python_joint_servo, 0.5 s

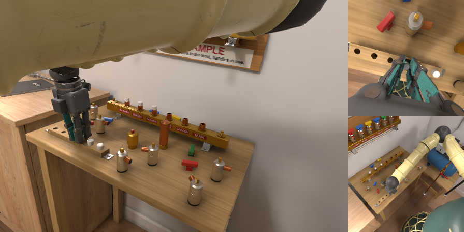R joints 100 8 72 118 84 71 -85, 503 192 801, 12 3 -99, 28 -96 0, 14. Torso joints 560. Camera 283 -379 1131, 68 61 -40, 70 -71 9
arm.servo_j([1.747, 0.135, 1.258, 2.059, 1.464, 1.247, -1.489])
arm.gripper.move(0.014)
torso.move(0.560)

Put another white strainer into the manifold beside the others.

arm.servo_j([1.783, 0.178, 1.302, 2.039, 1.529, 1.276, -1.566])
arm.gripper.move(0.009)
